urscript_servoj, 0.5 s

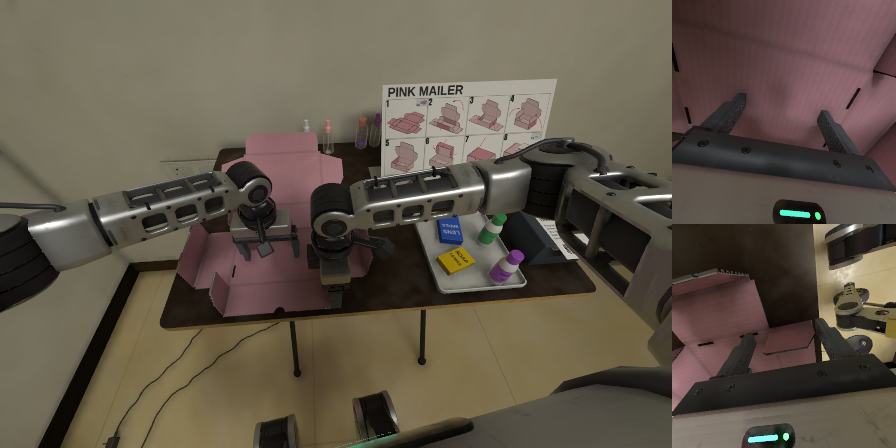R joints 69 27 -96 107 67 -81 -1, 359 -63 37, 0 0 -100, -99 12 0, 84. L joints 69 18 -92 77 72 -77 54, 468 59 15, 0 0 -100, 12 99 0, 100. Torso joints 379. Base. Head -12 50. Camera 113 -16 512, 63 -13 -76, -21 -98 0
servoj([1.2024, 0.4782, -1.6712, 1.8679, 1.1756, -1.4182, -0.0136]) # right
rq_move(61) # right
servoj([1.1974, 0.3149, -1.6029, 1.3459, 1.2513, -1.3520, 0.9481]) # left
rq_move(24) # left
set_torso([0.379])
set_base([0.000, 0.000, 0.0000])
set_head([-0.2096, 0.8721])

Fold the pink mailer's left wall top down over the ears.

servoj([1.2806, 0.4941, -1.6322, 1.8920, 1.1556, -1.4594, -0.0164]) # right
servoj([1.1738, 0.3026, -1.6140, 1.3128, 1.2427, -1.3229, 0.9330]) # left
set_torso([0.378])
set_base([0.000, 0.000, 0.0004])
